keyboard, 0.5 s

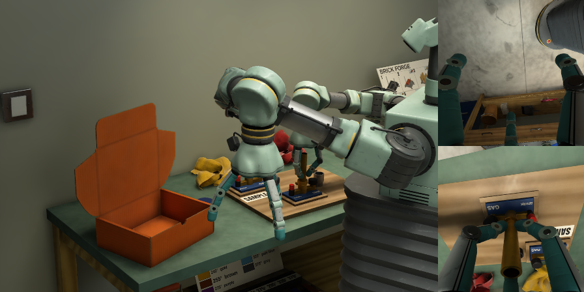R 259 816 2061, 0 100 -1, -100 0 6, 15, tips 0 -15 146, 13 8 147, -14 8 146. L 72 579 1241, 0 100 0, 53 0 85, 142, tips 0 82 147, 71 -41 147, -71 -41 147. Base. Camera 913, 0 33 94, 100 0 0

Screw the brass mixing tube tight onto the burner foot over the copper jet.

R> q34 z7 thumb 0 -13 4 index 17 8 7 middle -15 9 7
